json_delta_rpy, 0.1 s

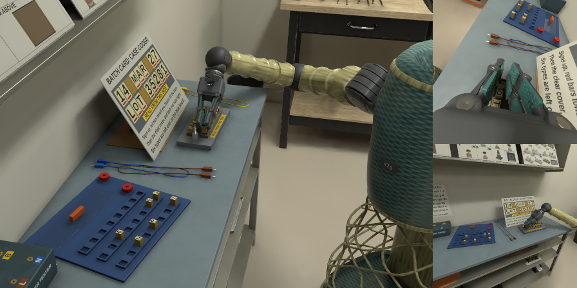R 517 -491 81, 57 56 -60, 70 -72 0, 15. Base. Camera 1295 830 939, -45 -72 -52, -85 53 1

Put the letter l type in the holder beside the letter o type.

{"arm": {"position": {"x": 0.2, "y": 0.0, "z": -2.1}, "rotation": {"roll": 0.0, "pitch": 0.0, "yaw": 0.2}, "grip": 0.08}}
